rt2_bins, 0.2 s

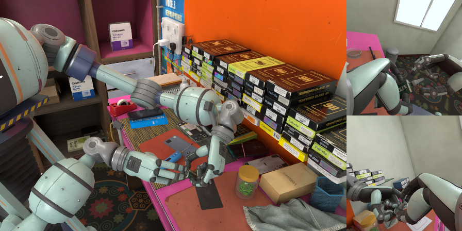R 530 100 194, 69 53 -50, 72 -58 38, 30, tips 15 25 124, 24 69 125, 6 70 125, -10 40 66. L 554 118 161, -68 -34 -65, -54 83 13, 18, tips 16 -24 107, 17 -69 108, 6 -45 63, -10 -43 55. Camera 687 -360 671, -29 79 -53, 94 34 0

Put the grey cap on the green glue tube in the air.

0 124 125 131 128 128 128 176 128 128 128 128 128 128 128 128 128 128 128 128 128 128 128 128 128 128 247 128 128 128 128 128 128 128 128 128 128 128 128
